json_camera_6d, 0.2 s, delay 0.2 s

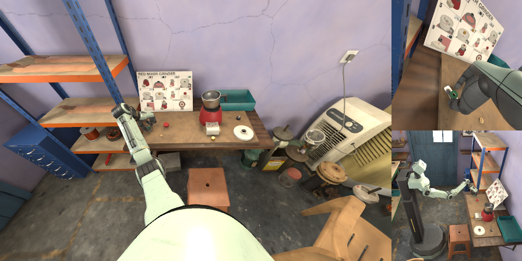R -322 -28 893, 2 67 74, 45 -67 59, 18, tips 20 30 148, 20 82 150, 8 52 90, -13 48 80. Base. Head 0 46. Camera 665, 0 -69 -72
{"arm": {"position": [-0.322, -0.028, 0.893], "rotation": [-0.893, -0.326, 0.311, 0.451, -0.670, 0.590], "gripper": 0.018, "thumb": [0.020, 0.030, 0.148], "index": [0.020, 0.082, 0.150], "middle": [0.008, 0.052, 0.090], "ring": [-0.013, 0.048, 0.080]}, "base": [0.000, 0.000, 0.000], "head": [-0.001, 0.803]}

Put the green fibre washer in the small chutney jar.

{"arm": {"position": [-0.323, -0.025, 0.896], "rotation": [-0.893, -0.326, 0.310, 0.450, -0.670, 0.590], "gripper": 0.017, "thumb": [0.020, 0.030, 0.148], "index": [0.020, 0.082, 0.150], "middle": [0.008, 0.052, 0.090], "ring": [-0.013, 0.048, 0.080]}, "base": [0.000, 0.000, 0.000], "head": [-0.004, 0.803]}
